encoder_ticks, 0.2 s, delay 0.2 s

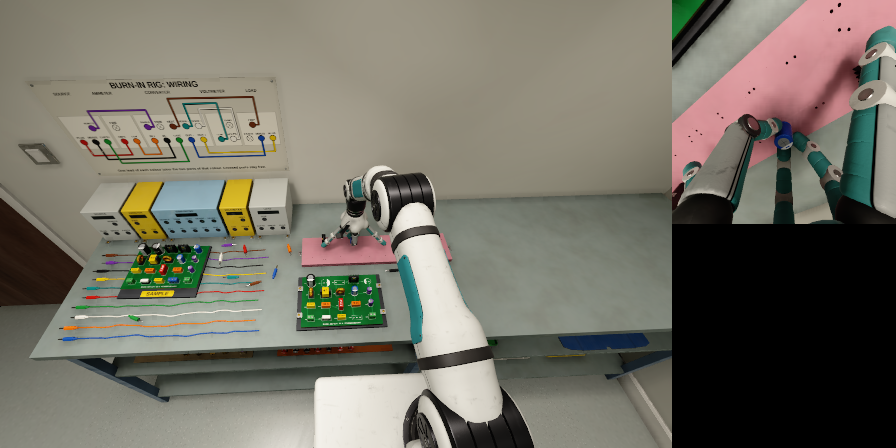R joints -8 67 66 0 46 8, 717 90 40, 0 0 -100, 100 0 0, 18, tips 0 -17 148, 113 -37 129, 10 13 148, -10 14 148, -111 -36 131. Torso joints 828. Base. Camera 22 184 921, 66 -3 -75, -4 -100 0
1961,2814,2804,2049,2570,2133,18,0,-17,148,113,-37,129,10,13,148,-10,14,148,-111,-36,131,828,0,0,2048

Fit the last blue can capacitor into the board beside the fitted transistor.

1961,2772,2838,2048,2580,2111,2,0,-4,139,105,-34,136,3,4,141,-4,5,140,-102,-33,138,828,0,0,2048
